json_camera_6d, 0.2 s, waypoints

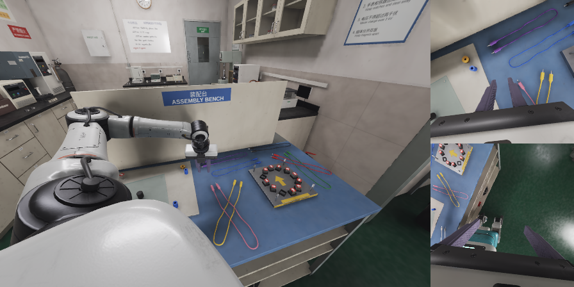R 311 77 -28, 0 85 53, 59 43 -68, 128. L -55 125 698, 1 65 76, 100 -1 0, 33. Base. Head 54 32. Camera 575, 0 -85 -53
{"right": {"position": [0.311, 0.077, -0.028], "rotation": [0.806, -0.312, 0.502, 0.591, 0.428, -0.684], "gripper": 0.128}, "left": {"position": [-0.055, 0.125, 0.698], "rotation": [-0.002, -0.759, 0.651, 1.000, -0.006, -0.004], "gripper": 0.033}, "base": [0.000, 0.000, 0.000], "head": [0.938, 0.558]}

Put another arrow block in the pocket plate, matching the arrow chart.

{"right": {"position": [0.311, 0.077, -0.028], "rotation": [0.806, -0.313, 0.502, 0.592, 0.427, -0.684], "gripper": 0.128}, "left": {"position": [-0.118, 0.125, 0.703], "rotation": [-0.167, -0.740, 0.652, 0.985, -0.093, 0.147], "gripper": 0.033}, "base": [0.000, 0.000, 0.000], "head": [0.937, 0.558]}
